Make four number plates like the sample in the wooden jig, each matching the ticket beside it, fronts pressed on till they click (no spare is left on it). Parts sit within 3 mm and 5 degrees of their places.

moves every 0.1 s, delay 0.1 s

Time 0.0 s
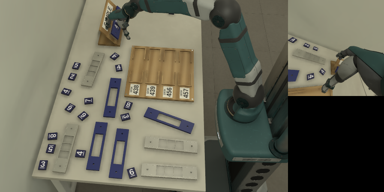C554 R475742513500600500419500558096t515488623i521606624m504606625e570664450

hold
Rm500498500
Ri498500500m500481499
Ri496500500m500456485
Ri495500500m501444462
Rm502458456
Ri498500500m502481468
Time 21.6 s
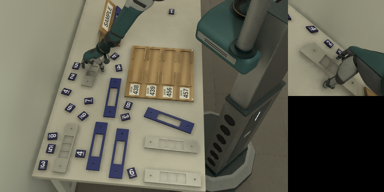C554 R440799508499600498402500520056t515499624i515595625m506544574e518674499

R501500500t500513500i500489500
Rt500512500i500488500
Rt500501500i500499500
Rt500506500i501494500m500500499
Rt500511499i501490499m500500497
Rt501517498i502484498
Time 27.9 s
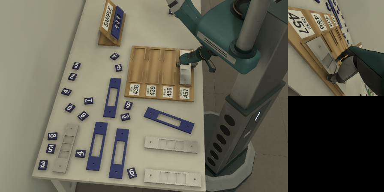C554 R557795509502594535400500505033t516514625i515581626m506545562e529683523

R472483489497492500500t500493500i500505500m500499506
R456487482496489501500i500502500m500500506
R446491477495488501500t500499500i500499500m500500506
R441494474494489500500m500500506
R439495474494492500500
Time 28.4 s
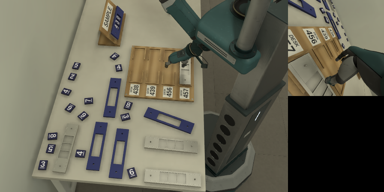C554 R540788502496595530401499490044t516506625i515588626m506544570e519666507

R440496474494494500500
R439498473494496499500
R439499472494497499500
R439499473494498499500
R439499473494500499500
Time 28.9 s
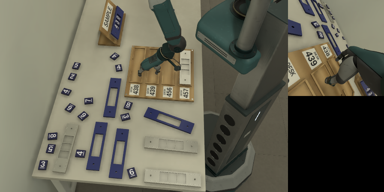C554 R510787489494598520402499480044t516506625i515587626m506544574e517649488

R439499473494501499500
R440499473495501499500
R439500473495501500500
R439502474495502500500
R440504474495503499500
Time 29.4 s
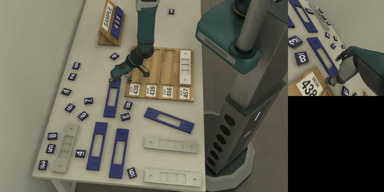C554 R474787474497599510402499481044t516506625i515587626m506544574e517647479

R442505475495503499500
R448507477495503499500
R456509481496503499500
R469512487
R482513492498501501500
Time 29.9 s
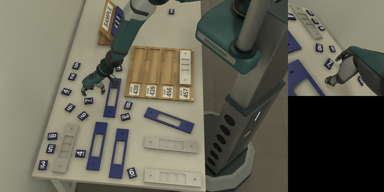C554 R447790462500600502401501485044t516506625i515587626m506544574e517661474

R492509497
hold
hold
hold
hold
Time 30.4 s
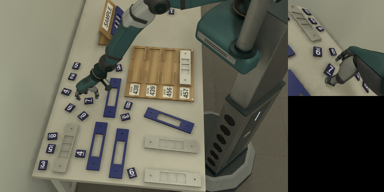C554 R440794459500600500401500487044t516506625i515587626m506544574e517668473

hold
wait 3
R500508501t500510500i500489500
R500515501
R500514501500500500500t499510500i500489500
R500509500t499509500
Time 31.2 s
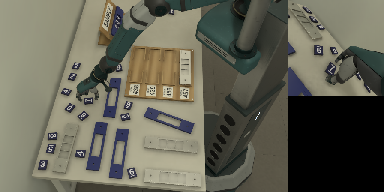C554 R440796459500600500401500487037t516511625i515582626m506544574e517672473

Rt500508500i500494500
R501502500t500499500i500497500
Rt501504499i501491499m500500498
Rt501505498i501490498m500500497
R501502500501498500500t501507498m500500497
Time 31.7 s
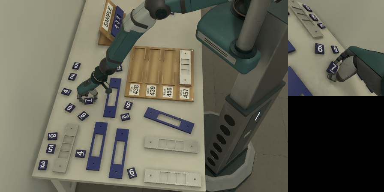C554 R440799459500600500401500487024t515519625i515572626m506544574e518674473

R502502499508489501500t500508499m500500497
R502502498514480503500m500500497
R503502497518475505500t500506499m500500497
R503503497519474507500m500500497
R504503497519474510500
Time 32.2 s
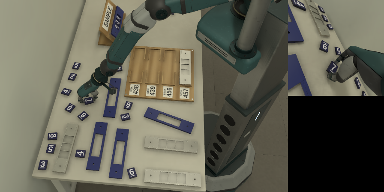C554 R440799459493598516407500463022t516520624i515570625m506544568e518674472

R505504497520474513500m500500497
R506505497522473518500
R506505498522475520500
R504504499514485514500m500501498
R502501499
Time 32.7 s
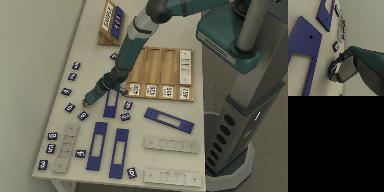C554 R441799458455580539434500425023t515519624i515570625m506544565e519676469

R503491500501499501500
R506481503i501494500
R520476510499502499500m500500501
R536478519498504498500t501507500i501493499
R549483526498505498500
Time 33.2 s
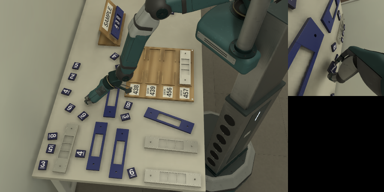C554 R445793460450576541437500422023t515519624i515570626m506545563e518668469

R556488531498506498500
R559492533497508497500m500500499
R560495533497508497500
R560498534498509497500
R561499534498510497500
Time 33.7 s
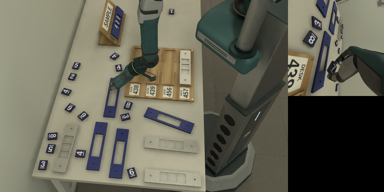C554 R471787473457580542429499429023t515519625i516570626m506545564e517654475

R560499534497511498500
R560500534497512498500
R561501534497513497500
R561501534498514498500
R561500534498515498500
